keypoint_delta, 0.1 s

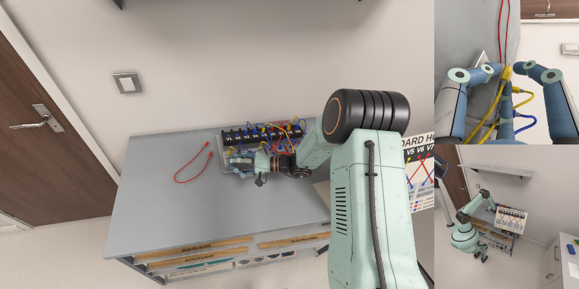R 63 607 459, -93 27 24, -9 -82 57, 22, tips 0 -19 146, 17 10 147, -17 9 146. Base. Camera 1523, 0 74 68, 100 0 0

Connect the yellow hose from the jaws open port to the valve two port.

R500500500499493506501508495t500505500i495497499m504497500
